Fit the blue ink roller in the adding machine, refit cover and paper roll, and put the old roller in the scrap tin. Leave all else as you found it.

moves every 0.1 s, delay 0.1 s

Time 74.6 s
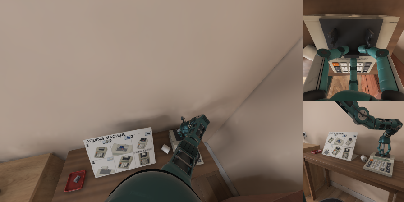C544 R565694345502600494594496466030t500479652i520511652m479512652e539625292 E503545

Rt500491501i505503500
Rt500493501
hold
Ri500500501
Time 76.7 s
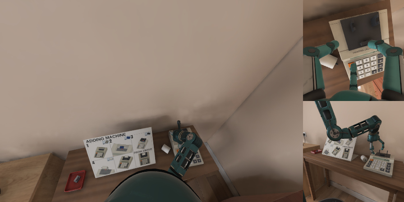C544 R549685336518592535581506442080t500452653i542524652m459524653e510651255 E503545

R475501486504515508500
R475502486503515508500
R474502486500515508500
R474504485496515507500
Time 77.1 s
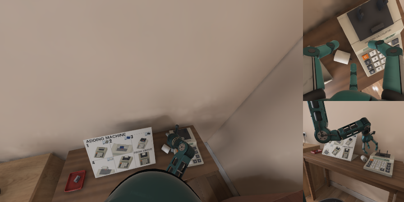C544 R538686329516592536565518426080t500452653i542524652m459524653e501652243 E503545

R475507486494514505500
R476511487494513503500
R481513490496510501500
R489514493500507500500
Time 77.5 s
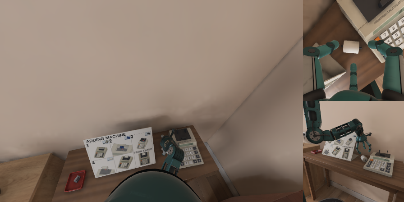C544 R528688324516595526548516414080t500452653i542524652m459524653e497652237 E503545

R495511496
hold
R500501500500500500500
hold
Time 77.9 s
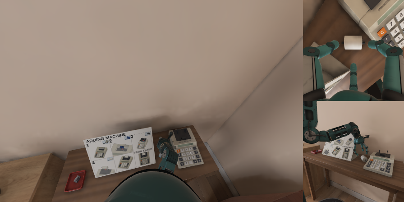C544 R525693322518595525543516411080t500452653i542524652m459524653e495652233 E503545

hold
R500506500
R500512500
R500516500
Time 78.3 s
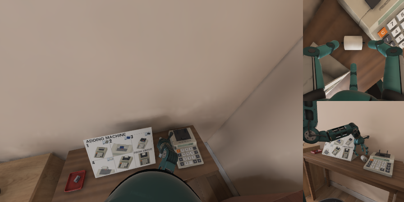C544 R525695322518595525543515411080t500452653i542524652m459524653e495652232 E503545

R500517501
R499516501
R499515500
R500513500
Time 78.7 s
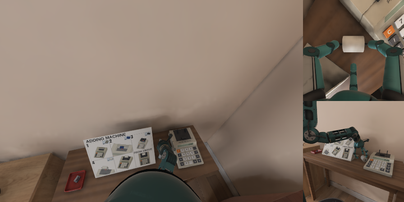C544 R525702322518595525543515411080t500452653i542524652m459524653e495652232 E503545

R500510499
R500505500
R500502500500501500500
hold
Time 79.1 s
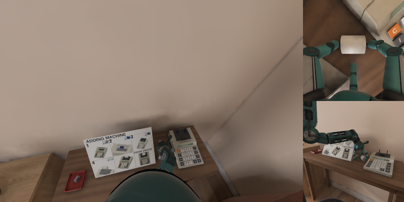C544 R525705322518595525543515411080t500452653i542524652m459524653e495651232 E503545

Rt500503500i498499500m503499500
Rt500509500i493496500m507496500
Rt500512500i490494500m511494500
Rt500507500i493496500m506496500
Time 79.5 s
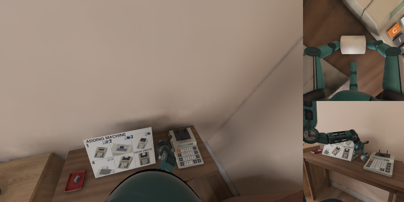C544 R525705322518595525542515411070t500457653i538522653m463522653e495651232 E503545

Rt500503499i495497499m505497499
Rt500506498i491495498m506496498
Rt500509498i488493497m509495497
Rt500508498i489494497
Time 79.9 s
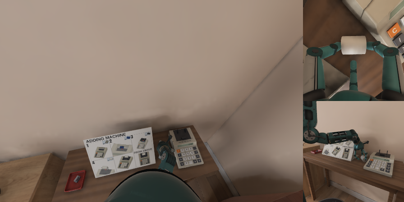C544 R525705322518595525542515411059t500461652i535520653m471517652e495651232 E503545

Rt500511497i487492496m506496498
Rt500511498
hold
R500499500
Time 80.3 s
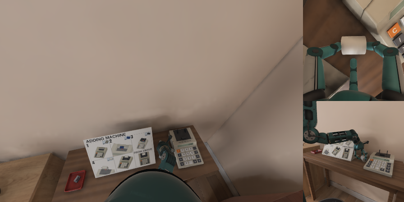C544 R525705322518595525542515411053t500461652i535520652m478513649e495651232 E503545

R500493500500499500500
R501484500501498500500
R502473501502496501500
R503465501504492501500
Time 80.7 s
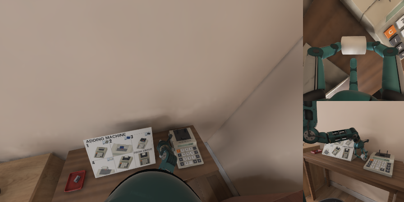C544 R525701322517595526544516412053t500461653i535520652m478512649e495651232 E503545

R506459504506488499500
R510456507506486497500
R515459511504485495500
R520464516501484492500
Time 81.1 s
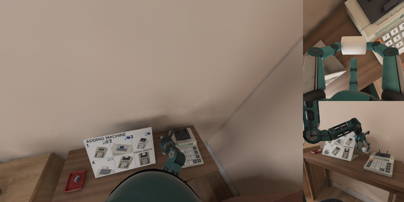C544 R529683325514592537560522423053t500461653i535520652m478512649e496652236 E503545

R526473520498484491500
R530481523497485492500
R533489526496485493500
R535494527494485495500
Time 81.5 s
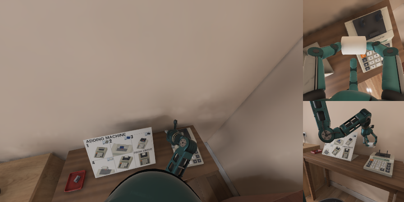C544 R542672335516591538580510441053t500461653i535520652m478512649e510650256 E503545

R535498527493485500500
R534501526494485505500
R533503524495487508500
R530504521497489508500
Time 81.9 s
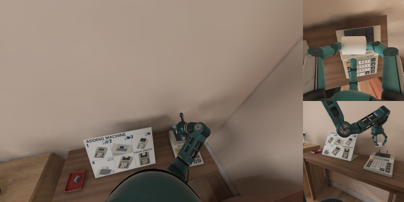C544 R555672345506594532590509457053t500461653i535520652m478512649e524644270 E503545

R521506515499493506500
R512507509500496503500
R505505504
hold
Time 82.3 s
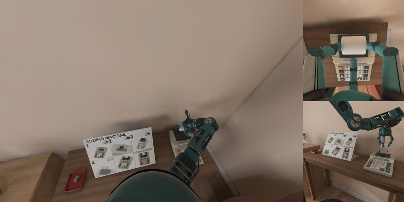C544 R563675351495595531593515467053t500461653i535520652m478512649e536634280 E503545

R499500499500500500500
hold
R500501500
R499506500
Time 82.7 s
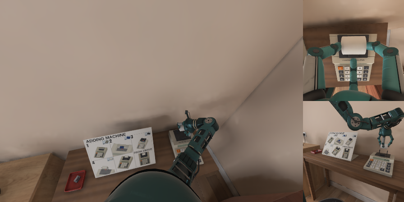C544 R563675351495595531593515467053t500461653i535520652m478512649e537634280 E503545

R498511500500501501500
R498513500
R500512501
R500512500
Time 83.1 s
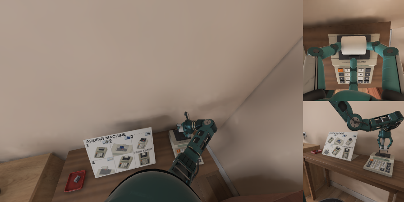C544 R562680351495595530593516466053t500461653i535520652m478512649e536635280 E503545

R500512500
R500512500
R500510500
R500506500
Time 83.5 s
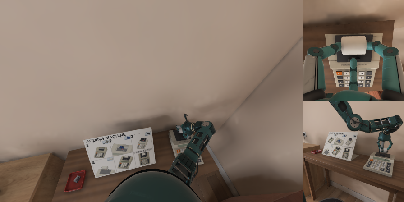C544 R562685351495595531593516466053t500461653i535520652m478512649e536635280 E503545

hold
hold
hold
Rt500505499i494496499
Rt500499500i499500500
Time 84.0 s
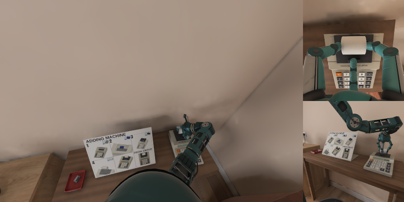C544 R562686351495595531593516466053t500461653i535520652m478512649e536635280 E503545

Ri501500500m499501500
Rt500499500i501501500m498501500
Rt500499500i502501500m497502500
Rt500498500i502501500m497502500
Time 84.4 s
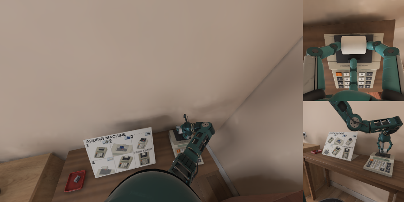C544 R562686351495595531593516466057t500459653i537521653m477513649e536635280 E503545

Rt500492500i507504500m487508502
Rt500492500m485509503
Rt500495500i504502500m486508503
Ri500500499
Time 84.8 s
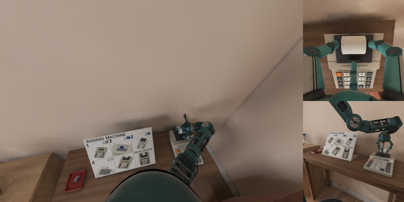C544 R562686351495595531593516466076t500451653i542525653m464521652e536635280 E503545

Rt500501500i499499500
Rm498501500
R500496500
R500488500
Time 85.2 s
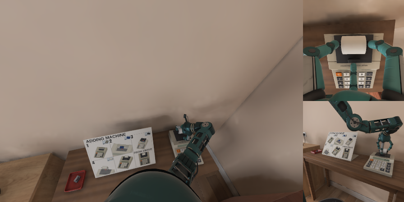C544 R562686351495595531593516466080t500452653i542524653m459524653e536635280 E503545

R500478500500502500500
R500470500500504500500
R500467494500507500500
R501466485500510500500
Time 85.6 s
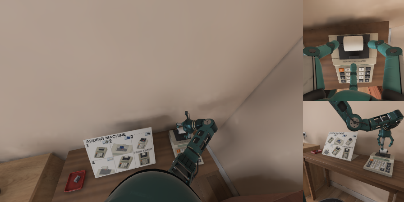C544 R562675351496595531591516462080t500452653i542524653m458524653e536635279 E503545

R503468476500511500500
R504471472500511500500
R504477473500510501500
R503484480499507501500
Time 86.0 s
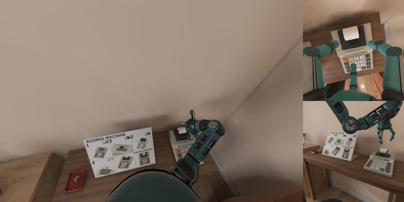C544 R564662341502595532584516448080t500452653i542524653m458524653e534639274 E503545

R502491489499504500500
hold
hold
R500500500
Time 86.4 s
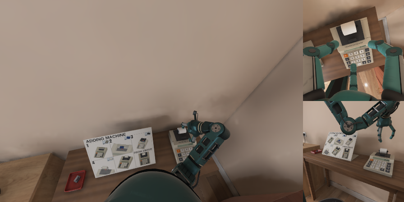C544 R565659336503595531581516443080t500452653i542524653m458524653e534640271 E503545

hold
hold
hold
hold
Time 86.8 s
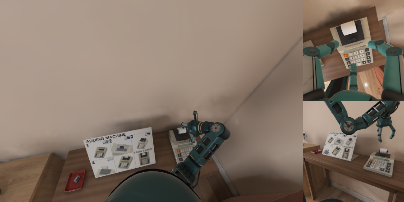C544 R565659336503595531581516443080t500452653i542524653m458524653e534640271 E503545

hold
hold
hold
hold
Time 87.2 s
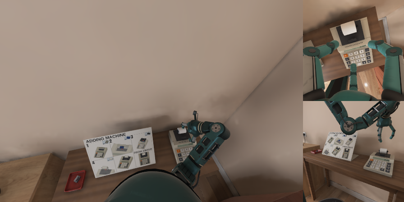C544 R565659336503595531581516443080t500452653i542524653m458524653e534640271 E503545

done
